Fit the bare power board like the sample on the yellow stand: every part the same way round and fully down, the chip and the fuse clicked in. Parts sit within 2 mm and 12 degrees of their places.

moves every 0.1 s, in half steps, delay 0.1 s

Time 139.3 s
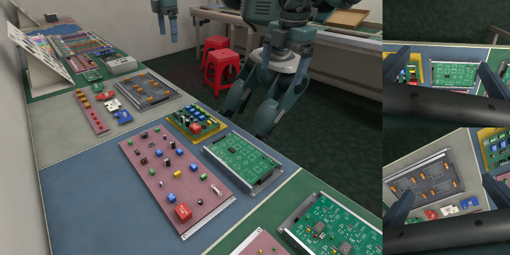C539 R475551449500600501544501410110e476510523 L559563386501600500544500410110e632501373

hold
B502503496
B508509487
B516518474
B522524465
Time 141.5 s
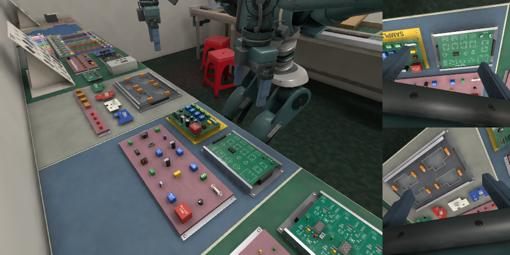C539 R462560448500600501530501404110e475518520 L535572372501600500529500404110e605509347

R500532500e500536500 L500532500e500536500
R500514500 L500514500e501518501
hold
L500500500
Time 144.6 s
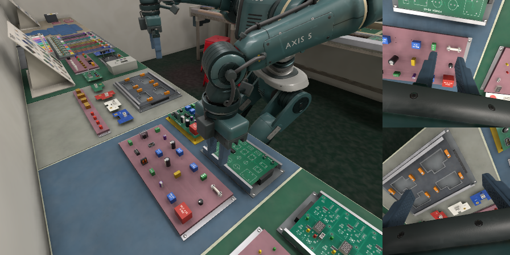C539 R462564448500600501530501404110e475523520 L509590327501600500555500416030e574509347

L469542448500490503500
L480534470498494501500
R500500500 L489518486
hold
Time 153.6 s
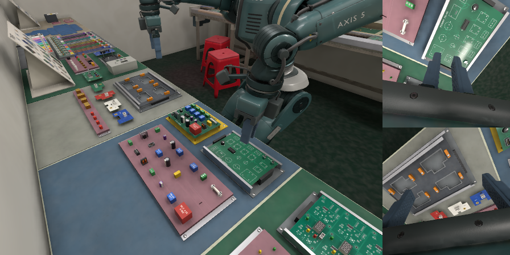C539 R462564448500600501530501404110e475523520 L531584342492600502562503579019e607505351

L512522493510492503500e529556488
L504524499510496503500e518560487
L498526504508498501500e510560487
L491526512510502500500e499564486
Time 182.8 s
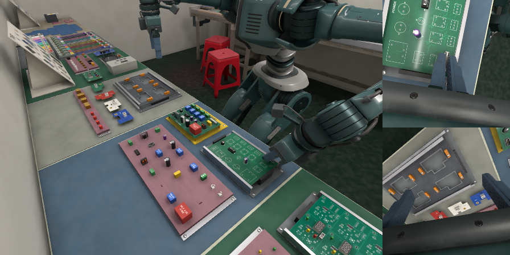C539 R462564448500600501530501404110e475523520 L548605347471587540580500559005e628530355

L500502500
L500498500
L500496500502500499500
L502498499
L502502499502500499500
L500506500
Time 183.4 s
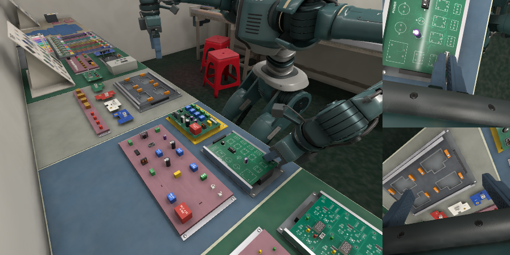C539 R462564448500600501530501404110e475523520 L548604347471587541580498559005e627530355

hold
L499506498
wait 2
L500502500
L500498500
hold
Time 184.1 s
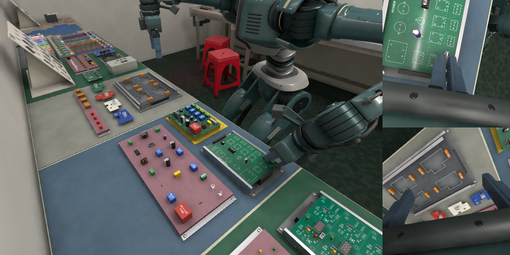C539 R462564448500600501530501404110e475523520 L548605347472587541580498559005e627530354

L502498499498500501500
L502500499
L502504499
L502506499
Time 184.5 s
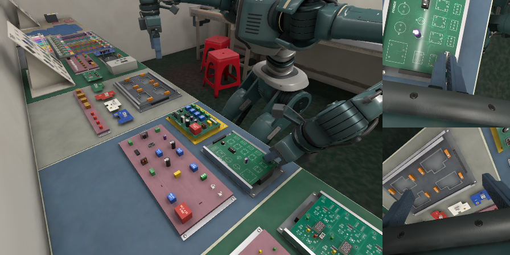C539 R462564448500600501529501404110e475523520 L548605347471587541580499559005e628530355

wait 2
L502502499
L502498499
hold
L502498499498500501500
L502500499
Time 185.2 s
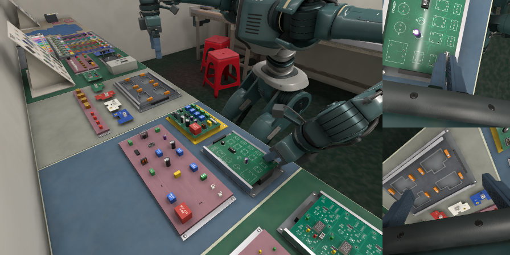C539 R462564448500600501530501404110e475523520 L548605347471587541580499559005e628530355

L502504499
hold
L502506499
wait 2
L502502499499500498500
L502498499
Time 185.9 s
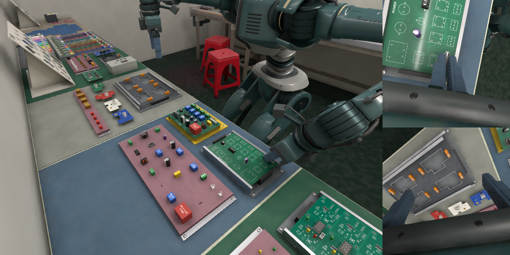C539 R462564448500600501530501404110e475523520 L548605347470586540580500559005e628530355

L502498499500500497500
L500498497503500498500
L500500497
L500504497
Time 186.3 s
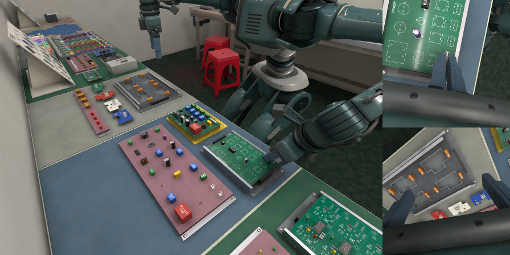C539 R462564448500600501530501404110e475523520 L548605347471586542580498559005e627530354

hold
L502506499
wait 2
L502508499
L502510499
L502512499
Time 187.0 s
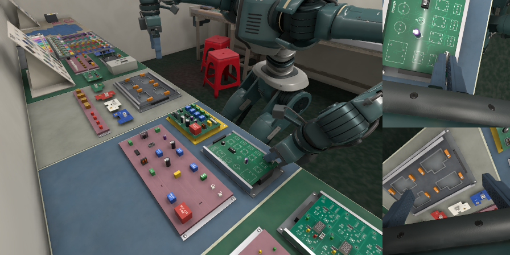C539 R462564448500600501530501404110e475523520 L548605347471586542580499559005e627530354

L500512500
L500514500
L500516500
L500516500
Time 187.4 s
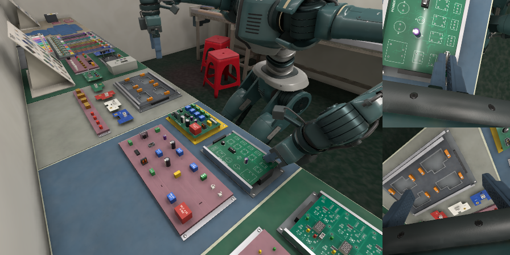C539 R463564448500600501530501404110e475523520 L548605347471586542580499559005e627530354

L500516500
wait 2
L500512500
L500508500
L502504499
L502502499
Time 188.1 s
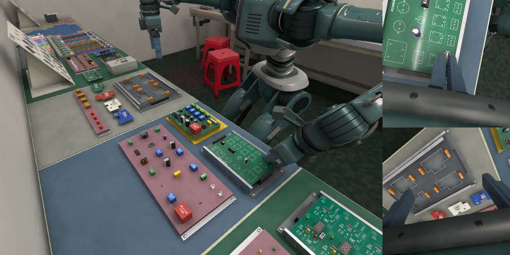C539 R462564448500600501530501404110e475523520 L548605347471586542580498559005e627530354

L502500499
L502498499
hold
hold
L502500499
L500502497
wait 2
L502502499499500498513
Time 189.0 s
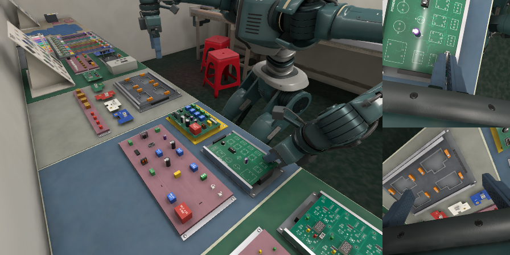C539 R462564448500600501530501404110e475523520 L548605347471586542581498559005e627530354

hold
hold
hold
L498498501
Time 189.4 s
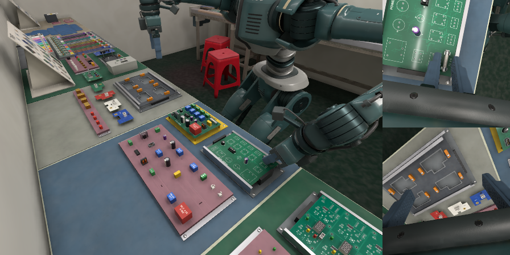C539 R462564448500600501530501404110e475523520 L548606347472587541580498559018e627530354

L500488500
L499478498
L492474499497510500500
L480476497493522498500
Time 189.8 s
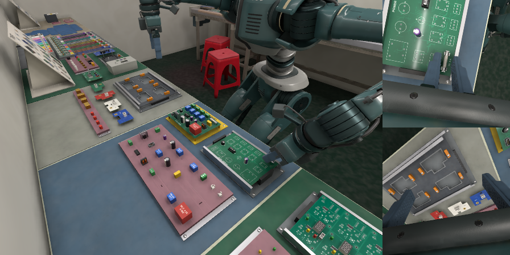C539 R462564448500600501530501404110e475523520 L548603347472587541581498559018e627530354

L461482492488540494500
L446486488483558490500
L431494485477572492500
L426500481474578495500
